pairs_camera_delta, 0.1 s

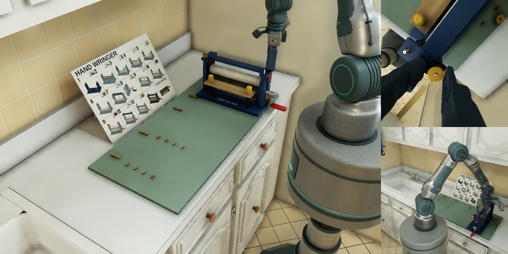R 323 -259 1438, 2 78 63, 17 -62 76, 33. Base. Camera 852, -2 -80 -60

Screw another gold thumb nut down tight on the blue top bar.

position x=-7 y=+0 z=+0 rotation rx=-0.1 ry=-23.1 rz=-16.7 | base forward=+0 left=+0 turn_left=+0.0
